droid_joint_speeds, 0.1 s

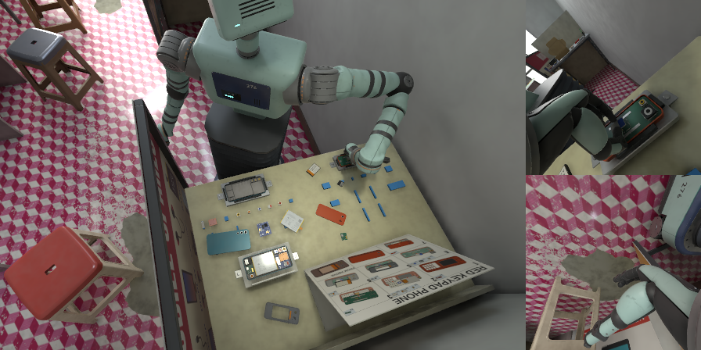R joints -11 18 7 39 -36 29 -105, 185 -491 469, 81 -51 -27, 3 50 -87, 81, tips 13 -10 103, 18 89 104, 3 90 105. L joints -50 63 29 132 140 -137 -79, 68 441 846, -7 11 -99, 84 55 0, 4, tips 14 -26 91, 15 -49 92, 5 -37 55. Torso joints 229. Base. Camera 669 198 1759, -42 -7 -91, -28 96 6

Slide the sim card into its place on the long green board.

[0.00, 0.00, 0.00, 0.00, 0.00, 0.00, 0.00, 0.00, 0.000, 0.000, 0.000, 0.000, 0.000, 0.000, 0.000, 0.000, 0.000, 0.01, -0.03, -0.01, -0.03, -0.01, 0.01, -0.01, 1.00, 0.000, 0.000, 0.000, 0.000, 0.000, 0.000, 0.000, 0.000, 0.000, 0.000, 0.000, 0.000, 0.00]
